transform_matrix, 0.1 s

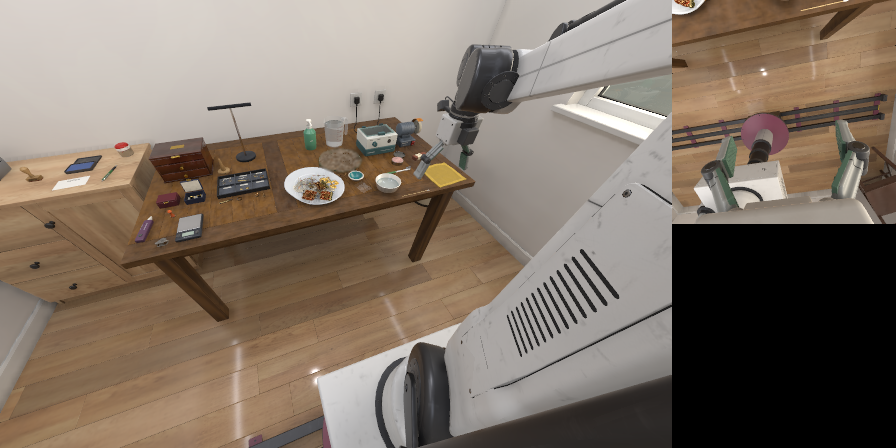R 475 -272 319, 0 0 -100, -1 -100 0, 126. Camera 56 175 685, 65 -21 -73, -31 -95 0
matrix: 1.000 -0.005 0.000 0.475 -0.005 -1.000 -0.001 -0.272 0.000 0.001 -1.000 0.319; gripper: 0.126

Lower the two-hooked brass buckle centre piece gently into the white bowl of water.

matrix: 0.999 -0.050 0.000 0.505 -0.050 -0.999 -0.001 -0.246 0.000 0.001 -1.000 0.303
